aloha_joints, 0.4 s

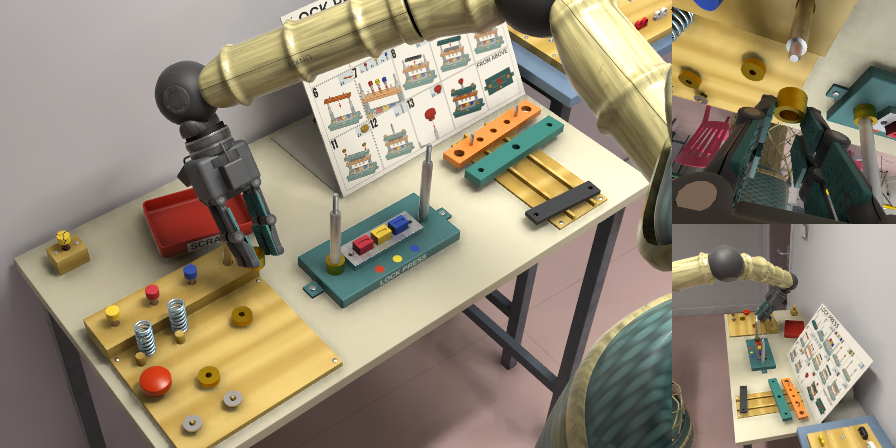R joints 108 12 52 75 146 91 43, 728 15 105, -62 -1 -78, 1 -100 0, 26. Torso joints 576. Base. Camera -97 509 1117, 56 -43 -71, -61 -79 0
[1.882, 0.212, 0.915, 1.313, 2.556, 1.590, 0.759, 0.24, 0.576, 0.000, 0.000, 0.000]

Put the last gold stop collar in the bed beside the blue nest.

[1.981, 0.258, 0.937, 1.363, 2.497, 1.749, 0.607, 0.15, 0.576, 0.000, 0.000, 0.000]
